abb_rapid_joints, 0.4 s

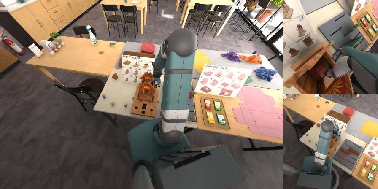R joints 15 30 117 33 95, 497 -86 174, 21 57 -80, -28 -75 -60, 32, tips 16 30 126, 22 75 98, 5 78 105. Torso joints 726. Base. Head -17 58. Camera 6 153 864, 51 -15 -85, -29 -96 0
MoveAbsJ [15.3,29.8,117.1,33.1,94.9], vmax, fine, tool0;
g_MoveTo 32.1;
Set_thumb [16.1,29.5,126.0];
Set_index [22.4,75.5,97.9];
Set_middle [5.1,77.7,104.6];
Set_torso [726.4];
Set_base [0.0,0.0,0.0];
Set_head [-17.0,58.0];

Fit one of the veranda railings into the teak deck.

MoveAbsJ [15.6,29.3,117.2,33.5,94.6], vmax, fine, tool0;
g_MoveTo 33.5;
Set_thumb [15.3,28.9,124.0];
Set_index [22.4,75.8,97.9];
Set_middle [5.1,78.1,104.6];
